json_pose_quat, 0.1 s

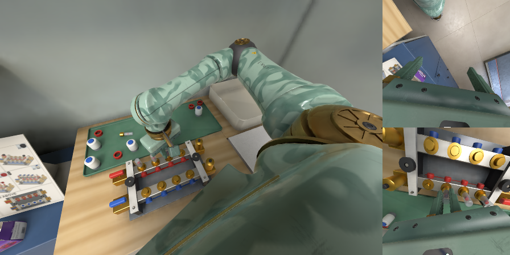R 334 -140 1004, -1 -2 -100, -9 100 -2, 15. L 204 463 1123, 1 1 -100, -50 87 0, 110. Base. Head -42 50. Camera 109 -51 1411, 48 -43 -77, -67 -74 0
{"right": {"position": [0.334, -0.140, 1.004], "rotation": [0.004, 0.044, -0.999, 0.009], "gripper": 0.015}, "left": {"position": [0.204, 0.463, 1.123], "rotation": [0.003, -0.259, 0.966, 0.003], "gripper": 0.110}, "base": [0.000, 0.000, 0.000], "head": [-0.732, 0.872]}

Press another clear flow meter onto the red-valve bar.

{"right": {"position": [0.335, -0.140, 1.004], "rotation": [0.003, 0.044, -0.999, 0.009], "gripper": 0.010}}
